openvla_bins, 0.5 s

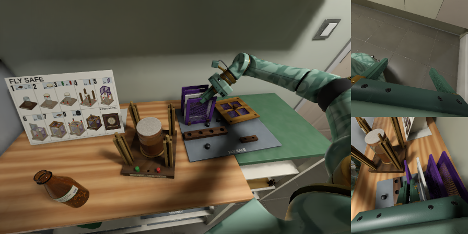R 121 -79 604, -70 60 40, -19 -68 70, 5. L -223 903 339, 32 95 4, -93 33 -15, 110. Base. Head -27 44. Camera 1351, 0 -72 -70

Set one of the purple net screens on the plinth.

128 122 122 128 128 128 0 128 128 128 128 128 128 255 128 128 128 128 128
